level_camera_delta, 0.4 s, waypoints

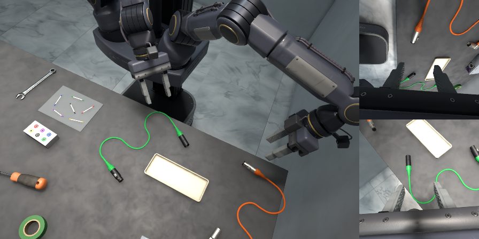R -21 586 450, 28 82 -50, -88 1 -47, 56. L 298 579 285, -49 87 -4, -34 -23 -91, 56. Camera 721, 6 85 53, 100 -8 0

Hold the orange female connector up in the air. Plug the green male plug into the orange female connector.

R553557478522501513500 L527558460502526468500
